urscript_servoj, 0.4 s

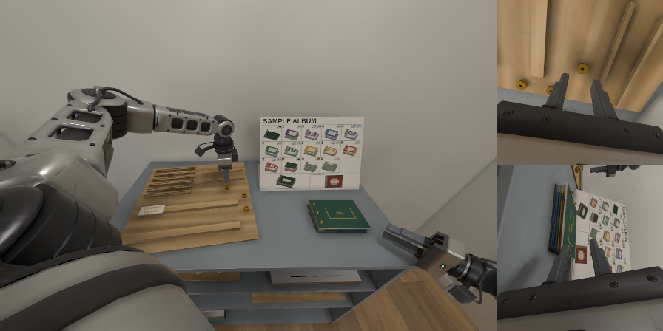R joints 70 25 -122 39 28 71 133, 562 -103 72, 13 98 -13, -12 14 98, 30. L joints 100 66 -121 86 96 -70 -27, 446 427 81, -1 1 -100, 70 72 0, 36. Torso joints 473. Base. Camera 108 54 510, 63 49 -60, 62 -79 0
servoj([1.2297, 0.4404, -2.1340, 0.6791, 0.4905, 1.2412, 2.3283]) # right
rq_move(184) # right
servoj([1.7515, 1.1605, -2.1072, 1.5053, 1.6687, -1.2149, -0.4627]) # left
rq_move(172) # left
set_torso([0.473])
set_base([0.000, 0.000, 0.0000])

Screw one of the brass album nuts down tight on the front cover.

servoj([1.2292, 0.4388, -2.1343, 0.6767, 0.4908, 1.2420, 2.3289]) # right
servoj([1.7456, 1.1663, -2.1063, 1.4920, 1.6743, -1.2112, -0.4754]) # left
